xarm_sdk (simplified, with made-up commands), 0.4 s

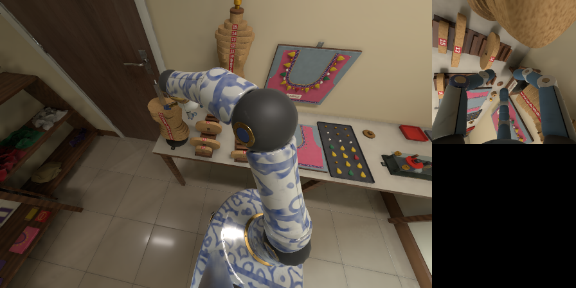R 452 432 260, 52 2 -86, 85 10 52, 38, tips 0 -27 147, 24 14 146, -23 14 147. Base. Camera 5 174 743, 50 18 -84, 33 -94 0
arm.set_servo_cartesian([452.3, 432.4, 260.2, 148.9, 1.9, 95.3])
arm.set_gripper_position(230)
arm.move_thumb(0.0, -27.4, 146.6)
arm.move_index(23.5, 13.9, 146.4)
arm.move_middle(-23.1, 13.7, 146.7)
base.move(0.0, 0.0, 0.0)

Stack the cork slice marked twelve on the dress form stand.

arm.set_servo_cartesian([493.2, 401.8, 196.8, 166.1, 0.7, 97.9])
arm.set_gripper_position(233)
arm.move_index(23.6, 13.9, 146.3)
arm.move_middle(-23.3, 13.9, 146.8)
base.move(0.0, 0.1, 0.0)
